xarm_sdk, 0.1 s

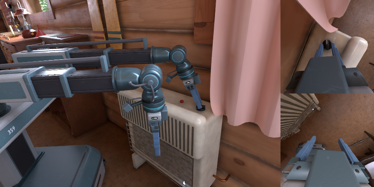R 654 -216 612, 0 0 -100, 0 -100 0, 80. L 851 -4 628, 36 -6 -93, -26 -97 -3, 28. Camera 662 -686 1032, -8 90 -44, 99 4 -11
right.set_servo_cartesian([654.4, -215.8, 611.9, -180.0, 0.1, 0.0])
right.set_gripper_position(850)
left.set_servo_cartesian([851.1, -3.7, 628.3, -177.9, -21.3, -15.6])
left.set_gripper_position(293)

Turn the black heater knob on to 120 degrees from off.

right.set_servo_cartesian([654.2, -215.7, 612.0, -180.0, 0.0, 0.0])
left.set_servo_cartesian([854.7, -4.1, 628.4, -177.9, -21.2, -15.6])
left.set_gripper_position(0)
